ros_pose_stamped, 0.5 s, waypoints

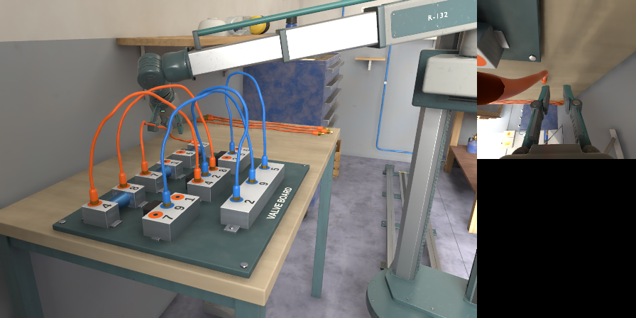R 446 -744 70, -54 -26 -80, 42 -91 0, 24. Base. Camera 1192 42 355, -76 -55 -34, -59 81 0
pose: {position: {x: 0.4456, y: -0.7442, z: 0.0701}, orientation: {x: 0.926, y: 0.205, z: -0.309, w: 0.069}}
gripper: {position: 0.0242}
base: {forward: 0.0000, left: 0.0000, turn_left: 0.000}

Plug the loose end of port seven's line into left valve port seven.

pose: {position: {x: 0.3967, y: -0.7349, z: 0.0428}, orientation: {x: 0.940, y: 0.118, z: -0.319, w: 0.041}}
gripper: {position: 0.0235}
base: {forward: -0.0001, left: 0.0000, turn_left: 0.000}
